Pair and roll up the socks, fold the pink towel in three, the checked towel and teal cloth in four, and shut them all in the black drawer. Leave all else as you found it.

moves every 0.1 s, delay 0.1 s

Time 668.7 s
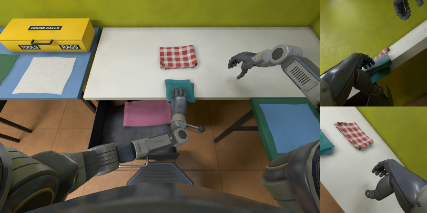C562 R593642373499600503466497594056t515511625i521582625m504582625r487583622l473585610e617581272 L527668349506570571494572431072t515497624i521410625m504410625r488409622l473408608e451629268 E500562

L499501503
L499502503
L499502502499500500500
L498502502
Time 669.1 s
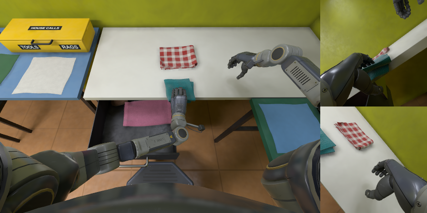C562 R593642373499600503466497594056t515511625i521582625m504582625r487583622l473585610e617581272 L527669351506570571494571430073t515497624i521409625m504409625r488409622l473408608e452629269 E500562

L498502502
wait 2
Li500502501
hold
L499499500m499501501
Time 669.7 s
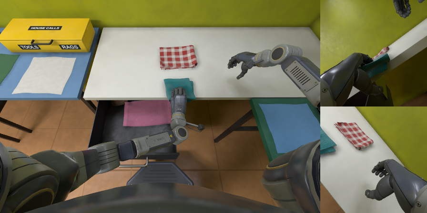C562 R593642374499600503466497594056t515511625i521582625m504582625r487583622l473585610e617581272 L527669351506570571494571430073t515497624i521409626m504409625r488409622l473408608e452628269 E500562

L499495501500500499500
L499492502501500499500m500502501
L499491502i499502500m500501500
L499490502502500500500i500501500
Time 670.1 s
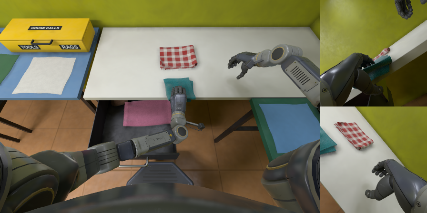C562 R593642373499600503466497594056t515511625i521582625m504582625r487583622l473585610e617581272 L527667352507570572494572431071t515497624i521411626m504410626r488409622l473408608e451629269 E500562

L499490501i500499499m500499499
L499492500
L499496500
hold
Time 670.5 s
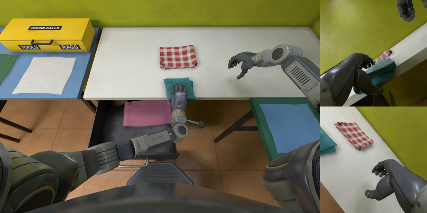C562 R593642373499600503466497594056t515511625i521582625m504582625r487583622l473585610e617581272 L527664353506569572494573432072t515497624i521410625m504410625r488409622l473408608e451629269 E500562

hold
L499499499
L499499498501500500500t500495500i500506500m500505500r500505500l500505501
hold
L499500497i500506500m500505500r500505500l500506501
L499500497t500496500i500506500m500505500r500505500l500505500
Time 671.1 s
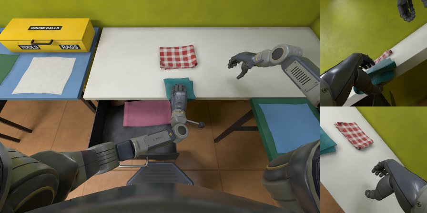C562 R593642373499600503466497594056t515511625i521582625m504582625r487583622l473585610e617581272 L527664353506568573494573432064t515493624i521415625m504414625r488413622l473413609e451629268 E500562

L499499497t500496500i500505500m500505500r500505500l500505500
L499499497t500496500i500505500m500505500r500505500l500504500
L499499497t500496500i500505500m500505500r500505500l500504500
L499499497t500496500i500505500m500505500r500505500l500504500
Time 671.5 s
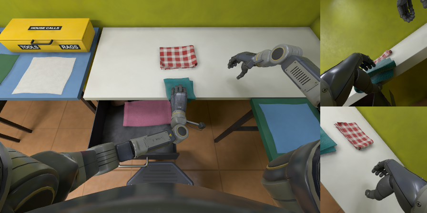C562 R593642373499600503466497594056t515511625i521582625m504582625r487583622l473585610e617581272 L527664352506568573494573432053t515489624i521421625m504420625r488419622l473419609e451629268 E500562

L499499497t500496500i500504500m500505500r500505500l500504500
L499499497t500496500i500504500m500505500r500505500l500504500
L499499497t500495500i500504500m500505500r500505500l500504500
L499500497501500500500t500495500i500504500m500505500r500505500l500504500
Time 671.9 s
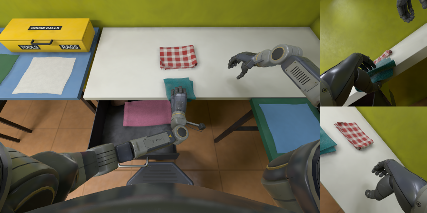C562 R593642373499600503466497594056t515511625i521582625m504582625r487583622l473585610e617581272 L527664351506568573494573432042t515484624i521427625m504426625r488426622l473424609e450629267 E500562

L499500497t500495500i500504500m500505500r500505500l500505500
Lt500495500i500504500m500505500r500505500l500505500
L500499497t500495500i500504500m500505500r500505500l500505500
L499499497t500495500i500504500m500505500r500505500l500505500
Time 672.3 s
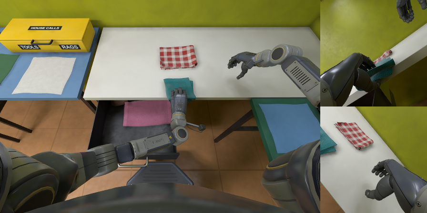C562 R593642373499600503466497594056t515511625i521582625m504582625r487583622l473585610e617581272 L527664350506567574494574433032t515479625i521431625m504432625r488431622l473429609e450629267 E500562

L499499497t500495500i500504500m500505500r500505500l500505500
L499500497t500495500i500504500m500505500r500505500l500505500
L499500497t500495500i500505500m500505500r500505500l500505500
L499500497t500494500i500505500m500506500r500505500l500505500
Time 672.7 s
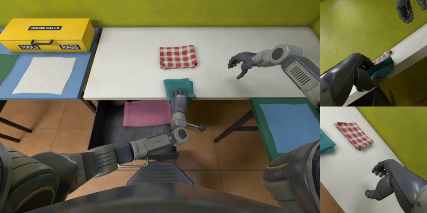C562 R593642373499600503466497594056t515511625i521582625m504582625r487583622l473585610e617581272 L527664349506567574494574433021t515473625i521436625m504437626r488438622l472436609e450629266 E500562

L499500497t500494500i500506500m500506500r500506500l500505500
L499500496t500494500i500506500m500507499r500506500l500506500
Lt500493499i500507499m500508498r500506499l500506500
L499501497501500500500t500492499i500509499m501509498r500507499l500506500
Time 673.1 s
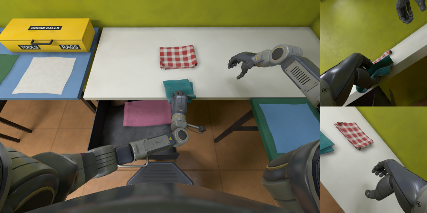C562 R593642373499600503466497594056t515511625i521582625m504582625r487583622l473585610e617581272 L527664348506567574494574433014t515469625i521440627m503441627r488444622l472443609e450630266 E500562

Lt500497499i500509499m501503498r500507499l500506500
Lt501483495i499511496m501507497l500503500
Lt503469488i499517492m501511494l500502500
L498502499t504459481i498522489m501514494r501507497
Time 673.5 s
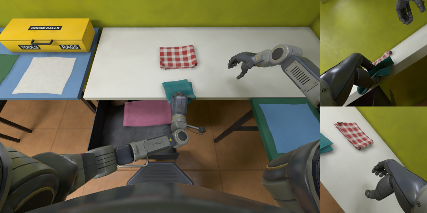C562 R593642374499600503466497594056t515511625i521582625m504582625r487583622l473585610e617581272 L527663348506566574494575434009t515467625i521443627m504443626r487448623l472449610e450630266 E500562

L498502499t504463482
hold
Li496522490
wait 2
L499498499498500499500
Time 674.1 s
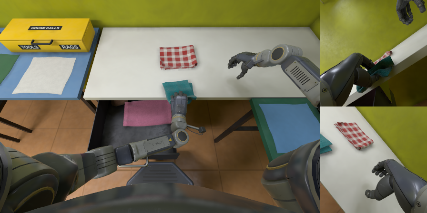C562 R593642374499600503466497594056t515511625i521582625m504582625r487583622l473585610e617581272 L527663348506566575494575434005t516463624i524443626m505443627r487448623l472450610e450630266 E500562

L499493498497500500500
L498487498497500500500
L498480497496500500500
L498477497494500500500
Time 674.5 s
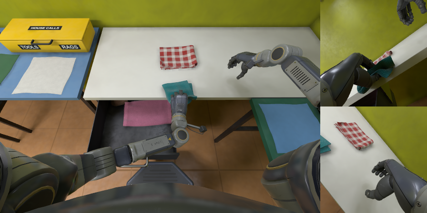C562 R593642373499600503466497594056t515511625i521582625m504582625r487583622l473585610e617581272 L527659347506569572494572431005t516463624i524443626m505443627r487451622l472450610e448630263 E500562

L497476499493500500500r501505498
L496476500492500501500
L494476500491500501500
L492477500490500501500
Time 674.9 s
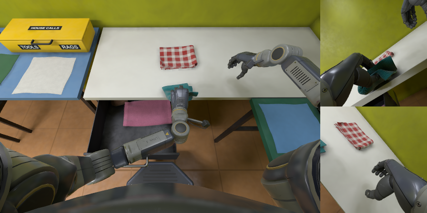C562 R593642373499600503466497594056t515511625i521582625m504582625r487583622l473585610e617581272 L526651346506576565493565424005t516463624i524443626m505443627r487452622l472450610e448631262 E500562

L491479499490500501500
L490481498491500501500e499498507
L489484498492500501500r501504498e498498507
L487486497492501501500
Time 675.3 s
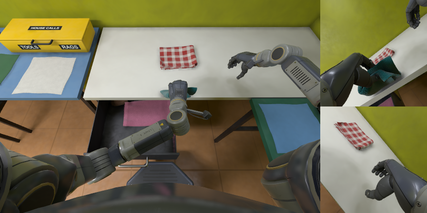C562 R593642373499600503466497594056t515511625i521582625m504582625r487583622l473585610e617581272 L522641346504586551492551415005t517463624i524443626m505444627r487452621l472450610e447630264 E500562

L485487495491501500500
L482488494491500500500
L480490494492500501500
L480492494493501501500
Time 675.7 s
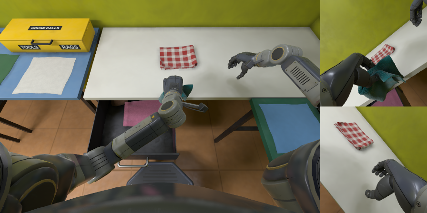C562 R593642373499600503466497594056t515511625i521582625m504582625r487583622l473585610e617581272 L516637344504591541491541409005t517464624i524444626m505444627r487453621l472450610e446630263 E500562

L482494494493501501500
L486496495495500501500
L490497496497500500500
Ll501501500
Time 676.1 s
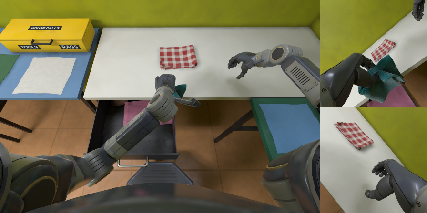C562 R593642373499600503466497594056t515511625i521582625m504582625r487583622l473585610e617581272 L508634341503595532490532406005t517464624i524444626m505444627r487453621l472450610e445631261 E500562

L498499499
hold
hold
hold
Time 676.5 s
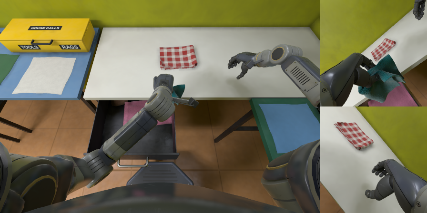C562 R593642373499600503466497594056t515511625i521582625m504582625r487583622l473585610e617581272 L508634341504595531490531405005t517464624i524444626m505444627r487453621l473451610e445631261 E500562

hold
hold
hold
hold
